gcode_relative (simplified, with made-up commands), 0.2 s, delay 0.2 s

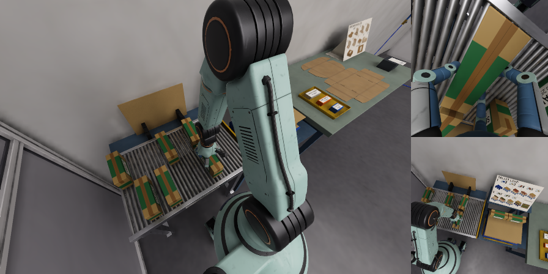R 319 -11 71, 0 0 -100, 0 100 0, 60, tips 0 -46 146, 27 21 145, -27 21 145. Base. Head -31 55. Camera 32 172 748, 49 -30 -82, -52 -85 0

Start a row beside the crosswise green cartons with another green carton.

G91 G1 X0.0 Y0.1 Z7.9 A0.0 B0.0 C0.0 S44.2
M100 (index) 1.9 -0.3 0.2
M100 (middle) -1.3 -0.4 0.2
